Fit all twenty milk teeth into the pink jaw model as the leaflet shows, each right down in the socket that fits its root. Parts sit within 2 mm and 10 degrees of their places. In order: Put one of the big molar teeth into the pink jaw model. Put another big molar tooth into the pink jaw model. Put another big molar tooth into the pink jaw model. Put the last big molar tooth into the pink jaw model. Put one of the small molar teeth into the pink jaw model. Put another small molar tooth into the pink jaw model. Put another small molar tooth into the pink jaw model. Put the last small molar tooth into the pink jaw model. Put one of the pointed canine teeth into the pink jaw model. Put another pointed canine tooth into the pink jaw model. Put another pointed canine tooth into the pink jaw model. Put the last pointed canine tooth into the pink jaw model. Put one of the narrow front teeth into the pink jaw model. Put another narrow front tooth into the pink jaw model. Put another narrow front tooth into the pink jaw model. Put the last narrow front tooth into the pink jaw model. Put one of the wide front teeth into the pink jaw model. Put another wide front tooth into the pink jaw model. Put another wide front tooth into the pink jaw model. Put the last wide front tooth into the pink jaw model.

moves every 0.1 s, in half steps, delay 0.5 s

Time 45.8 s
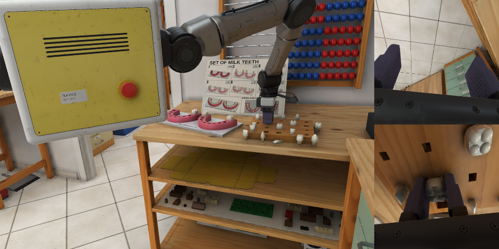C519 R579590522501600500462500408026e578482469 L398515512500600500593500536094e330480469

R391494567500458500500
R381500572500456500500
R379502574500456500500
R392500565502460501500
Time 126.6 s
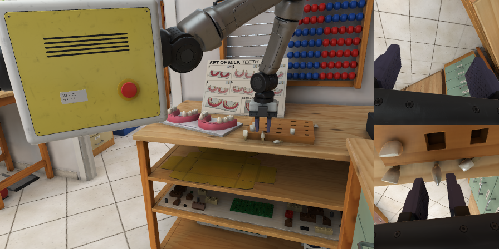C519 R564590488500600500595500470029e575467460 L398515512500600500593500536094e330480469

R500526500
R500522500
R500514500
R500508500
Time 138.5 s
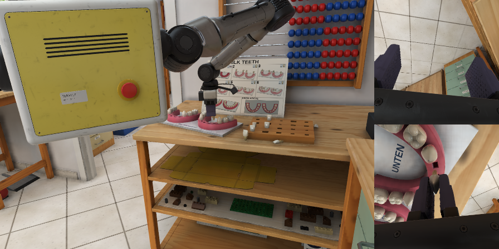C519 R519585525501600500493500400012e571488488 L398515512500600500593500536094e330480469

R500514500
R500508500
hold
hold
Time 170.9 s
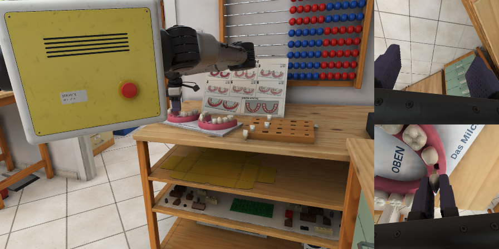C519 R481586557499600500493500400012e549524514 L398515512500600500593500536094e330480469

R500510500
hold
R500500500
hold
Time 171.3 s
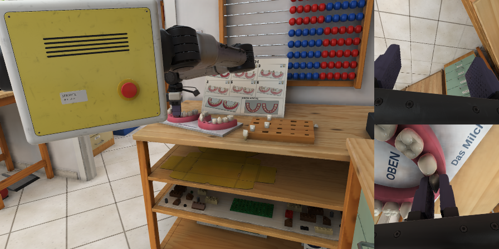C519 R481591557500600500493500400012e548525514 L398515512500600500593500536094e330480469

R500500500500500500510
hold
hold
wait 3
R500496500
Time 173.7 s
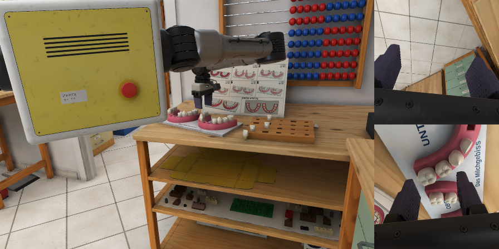C519 R520580548500600501418500443054e575513486 L398515512500600500593500536094e330480469

R642500467500594500500e517480437
R642502467500592500500
R641500468500592500500
R641502468498592499500
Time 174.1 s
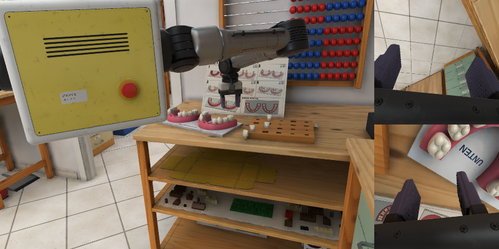C519 R549580540500600500400500507054e583506468 L398515512500600500593500536094e330481469

R642506467498592499500
R641522468500592500500
R639538467501592498500e499516516
R630552471499586497500e494528534
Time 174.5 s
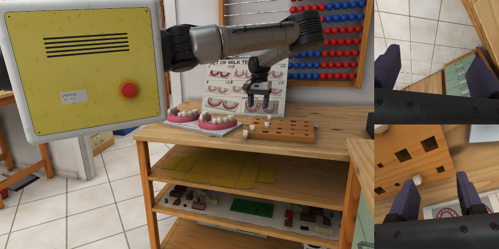C519 R579580533499600500426499568054e585502457 L398515512500600500593500536094e330480469

R616558473498576499500e490536551
R586548482500556500500
R554530490501536498500
R526516498499516497500
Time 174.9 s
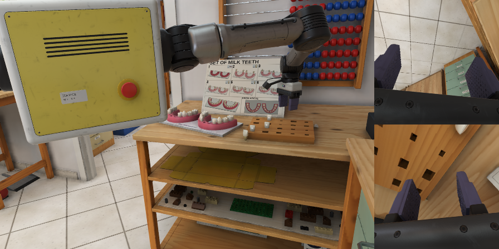C519 R608583526499600500485500599054e585503456 L398515512500600500593500536094e330480469

R507506500
hold
hold
hold
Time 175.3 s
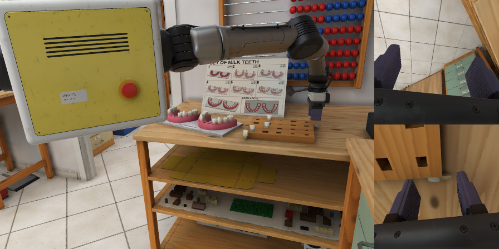C519 R630593520499600500534500594054e583509466 L398515512500600500593500536094e330480469

hold
R498500499
hold
hold
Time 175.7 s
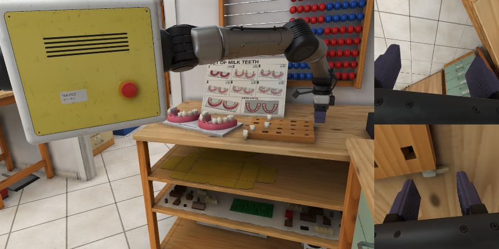C519 R632594520500600500538500593054e583510467 L398515512500600500593500536094e330480469

hold
R500514500502502501500
R500526500
R500532500
R500528500
R502520501
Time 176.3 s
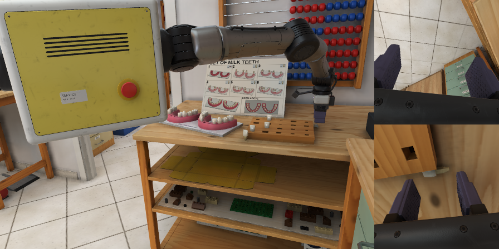C519 R632594520500600500538500593054e583510467 L398515512500600500593500536094e330480469

R500512500
R500506500
hold
hold
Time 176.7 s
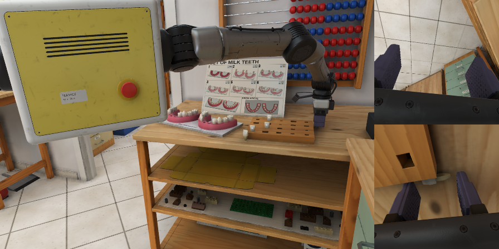C519 R632600520500600501539500592054e582512471 L398515512500600500593500536094e330480469

R500500500500500500477
hold
hold
hold
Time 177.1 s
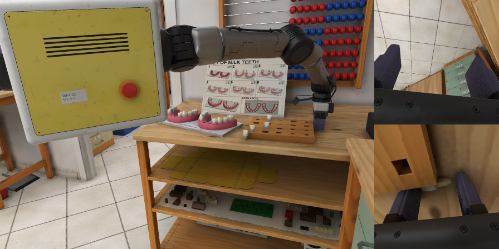C519 R632602520500600501538500592054e581513472 L398515512500600500593500536094e330480469

hold
hold
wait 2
R500478500
R500458500
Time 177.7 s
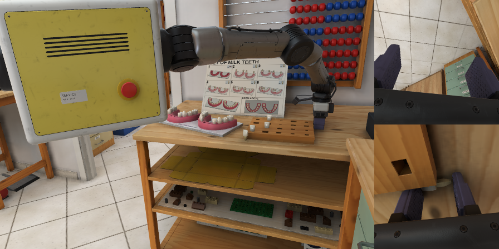C519 R632602520500600501538500592040e581513472 L398515512500600500593500536094e330480469

R503450499
R499458497500502500500
R488476490500508500500
R473492475500516500500
R450500448500530500500
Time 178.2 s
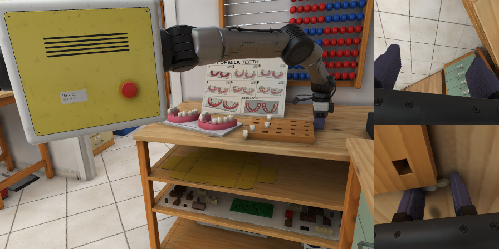C519 R632599520500600501538500592039e582511469 L398515512500600500593500536094e330480469

R429500427499542502500e514452406
R412500411499552502500
R406502407501554503500
R417502419501548503500
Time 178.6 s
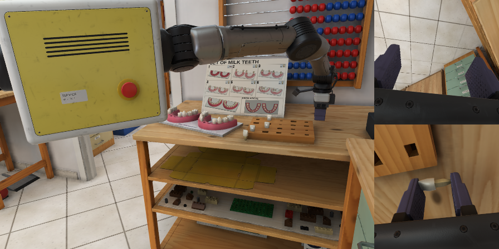C519 R630592519500600501542499591039e584507461 L398515513500600500593500536094e330480469

R435504435501538503500
R460506462499524502500
R483504482500512500500
R496502495
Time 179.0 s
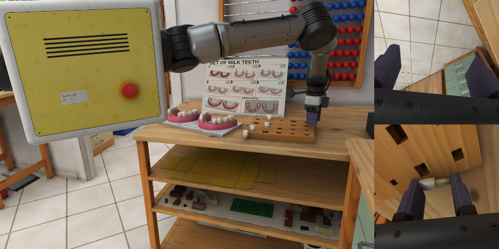C519 R615592503501600500568499573039e586495443 L398515512500600500593500536094e330481469

hold
hold
hold
R500506500497500501500
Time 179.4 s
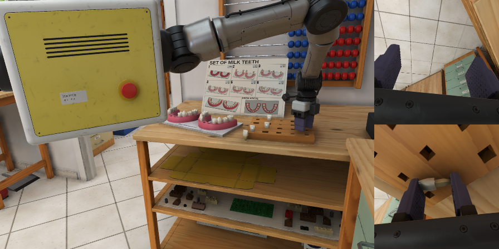C519 R603593492500600501583500556039e585488437 L398515512500600500593500536094e330481469

R502512501
R502512501
R502508501
R501504498
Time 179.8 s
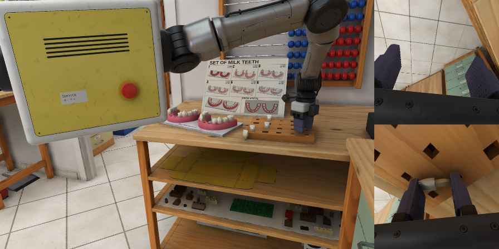C519 R603593492500600501584499555039e585488437 L398515512500600500593500536094e330481469

hold
hold
R500500500500500500510
hold
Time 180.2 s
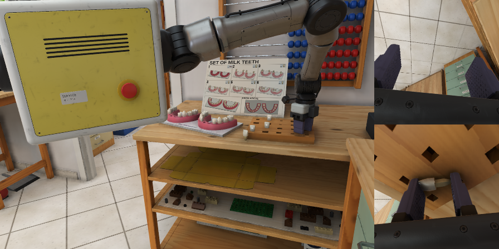C519 R604595492500600500584500555039e585489439 L398515512500600500593500536094e330481469

hold
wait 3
R500488500
R500468500
R500454500500494500500
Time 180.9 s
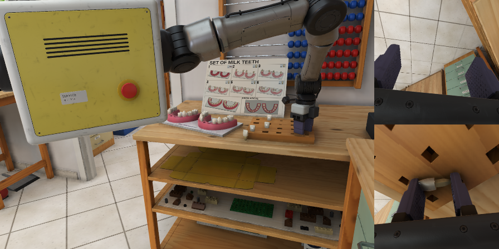C519 R604595492500600500584500555045e585489439 L398515512500600500593500536094e330481469

R500452500503484502500e495486463
R500464500507464507482
R498482499511440512500
R497496501512420518500
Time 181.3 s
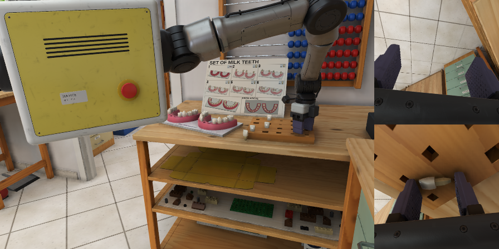C519 R603592492500600500584500555049e585488438 L398515512500600500593500536094e330481469

R497502501512408522500
R497500501510402525500
R497500501507400526500e509552508
R496500502501400527500
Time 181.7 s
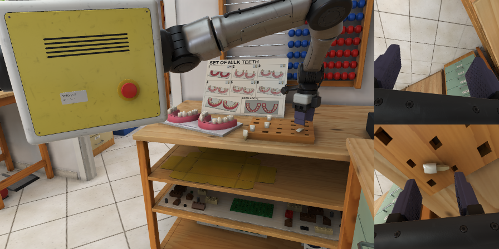C519 R603585492495600504567500574046e584487430 L398515512500600500593500536094e330481469

R496502502495400526500
R498500503491402525500
R499500502487402523500
R497500501482400519500
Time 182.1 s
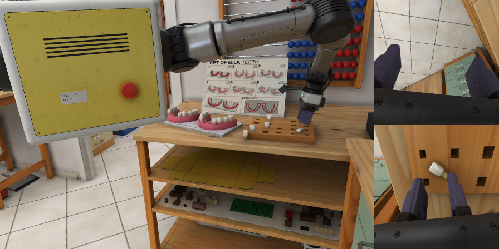C519 R603585492476597501506501600031e586497428 L398515512500600500593500536094e330480469

R496500499480400516500e498512565
R497500501477402513500
R497500501476402508500
R497500501473402501500
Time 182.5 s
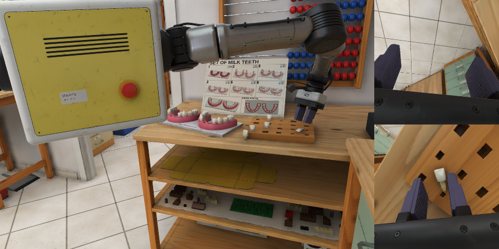C519 R602585492466591474439500579031e587503440 L398515512500600500593500536094e330480469

R497500501472402498500
R498502499473402494500e496496517
R497500501475402491500
R497500501478402486500
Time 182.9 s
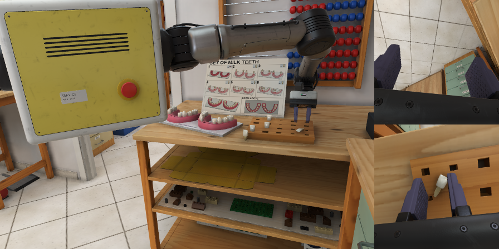C519 R602585492488581443402500520031e586504453 L398515512500600500593500536094e330480469

R497500501481402482500
R498500499485402478500e500482488
R498500499489402476500
R500502500493402474500
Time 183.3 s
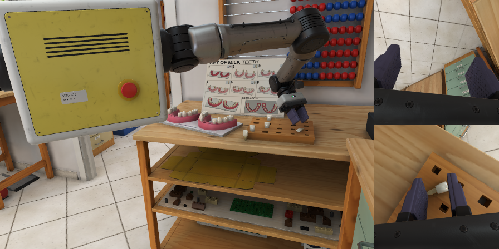C519 R601585492536568437413500450031e585503457 L398515512500600500593500536094e330481469

R499504502497402472500e499478490
R498506503502406475500
R496506502505412477500
R497506501508428481500
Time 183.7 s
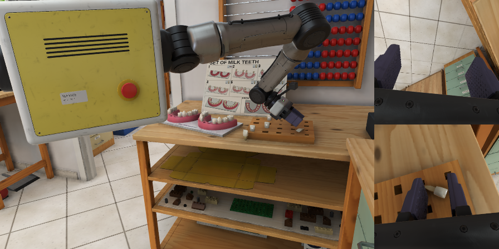C519 R601585492580554472467501406031e585499455 L398515512500600500593500536094e330480469

R499504502506450487500
R501502503504472493500
R499500502501488498500
R500500500500496500500
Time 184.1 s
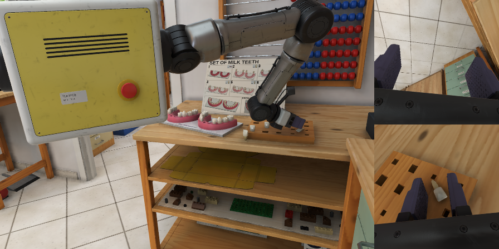C519 R600586492588537531533500406031e585494455 L398515512500600500593500536094e330481469

R500500500
hold
R502504501
R502510501501502498500
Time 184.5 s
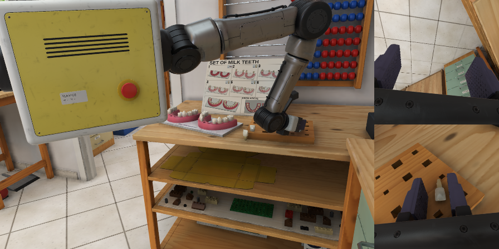C519 R600587492579531553555500417031e584494457 L398515512500600500593500536094e330481469

R503514499
R503516499
R503514499
R500510500
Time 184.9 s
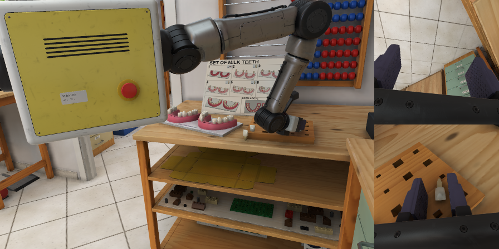C519 R600587492579531553556500417031e584494457 L398515512500600500593500536094e330481469

hold
hold
R500500500500500500478
hold
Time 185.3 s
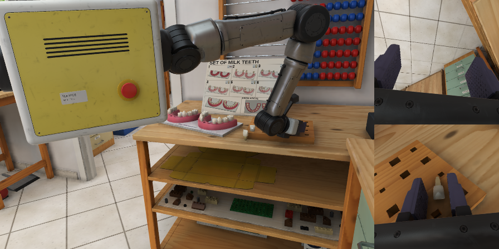C519 R600590492580530552555500417031e584497459 L398515512500600500593500536094e330481469

hold
hold
hold
hold
hold
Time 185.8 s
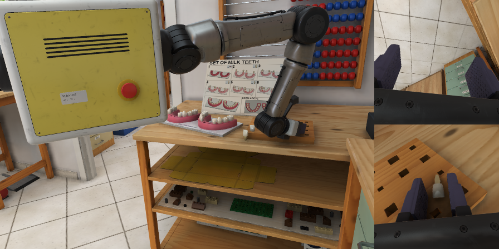C519 R600591492580530552555500417027e584498460 L398515512500600500593500536094e330481469

hold
R500478500499502502500
R496454502499508504500
R489436505494524513500
R481432511488540521500e499446437
R470452516488556533500
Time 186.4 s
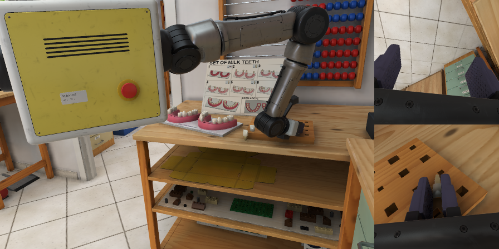C519 R600591492580530552555500417016e584498460 L398515512500600500593500536094e330481469

R463480519490566541500
R458498520492574548500
R455500521497580551500e507534504
R453500520506584552500e506538506
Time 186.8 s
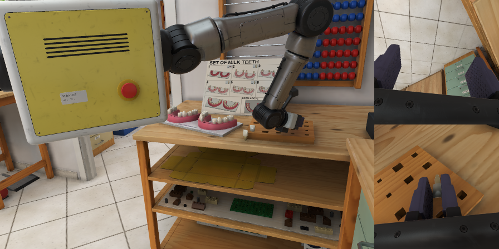C519 R599581493583537542545500411016e584487450 L398515512500600500593500536094e330480469

R452500521514586552500e506534502
R454502522520584549500e505526496
R454502522528584545500e504520486
R455502521536584540500e503512473
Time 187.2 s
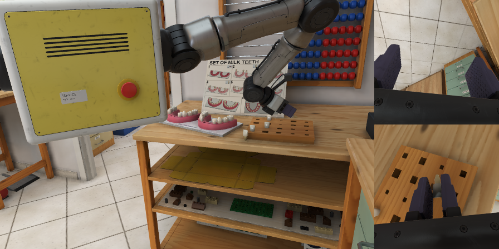C519 R591576497577563499497501400016e585490448 L398515512500600500593500536094e330480469

R453500520542584535500e504512457
R453502520546584528500e504512447
R453504520549584520500e501510443
R455514521552584513500e500512445
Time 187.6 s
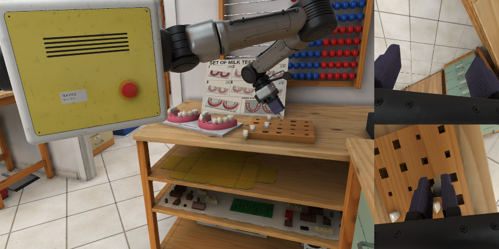C519 R582576502539588472440501420016e586496447 L398515513500600500593500536094e330480469

R456526519552584505500e500514457
R460536517546574499500e500516478
R467542514538558494500e502526494
R476536511525538495500
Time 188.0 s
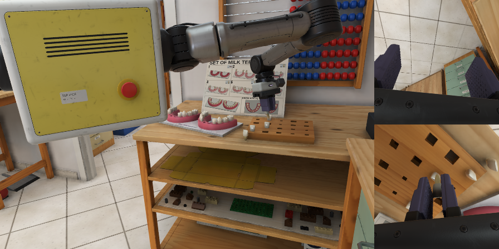C519 R572576507505599489405501469016e586498438 L398515512500600500593500536094e330480469

R487524506514518497500
R496512499506506499500
hold
R501502498
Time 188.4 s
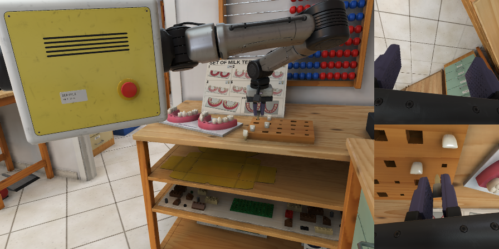C519 R564582511505598521403500525016e587502432 L398515512500600500593500536094e330481469

hold
hold
hold
R502508501498500499500
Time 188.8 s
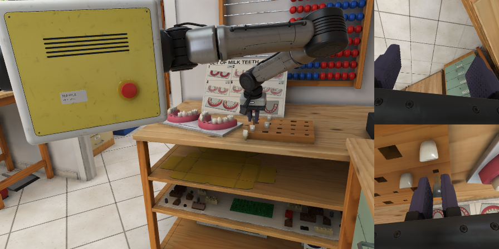C519 R561586512511595529407499537016e587504433 L398515512500600500593500536094e330480469

R503518499497498498500
R502524501
R500524500
R500520500
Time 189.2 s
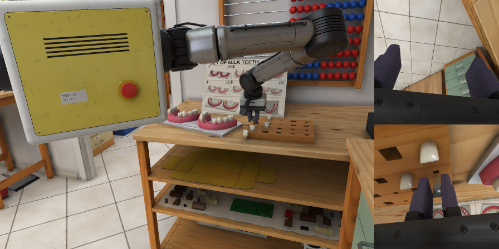C519 R561587512511595529407499537016e587505433 L398515512500600500593500536094e330480469

R501516498
R500510500
R500504500
hold
